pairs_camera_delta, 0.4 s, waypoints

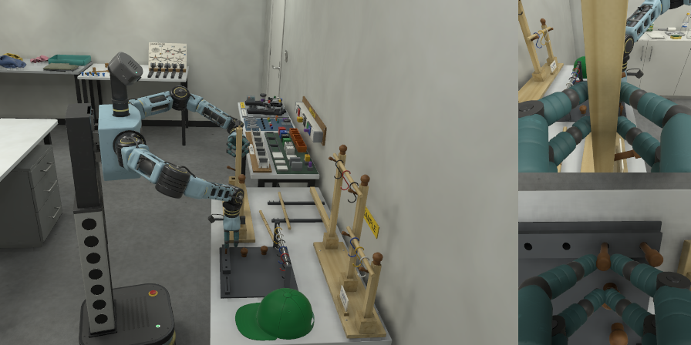R -111 283 1760, -5 91 41, -9 -42 90, 7, tips 19 -13 130, 19 11 131, -19 6 130, -19 -6 130. L -91 -93 1963, 11 57 -81, -99 1 -13, 17, tips 18 16 130, 19 -17 130, -19 -17 130, -19 16 130. Base. Camera 1060, 5 -91 -42

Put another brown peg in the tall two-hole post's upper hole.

R: position x=+6 y=-136 z=-38 rotation rx=-1.9 ry=+3.6 rz=-7.2 grip=-7 thumb thumb_x=+0 thumb_y=+8 thumb_z=-3 index index_x=+0 index_y=-13 index_z=-6 middle middle_x=+0 middle_y=-10 middle_z=-5 ring ring_x=+0 ring_y=+10 ring_z=-5 | L: position x=+0 y=+1 z=+0 rotation rx=-0.1 ry=+0.0 rz=+0.0 grip=-15 thumb thumb_x=+0 thumb_y=-26 thumb_z=-13 index index_x=+1 index_y=+41 index_z=-29 middle middle_x=+0 middle_y=+40 middle_z=-28 ring ring_x=+0 ring_y=-39 ring_z=-27
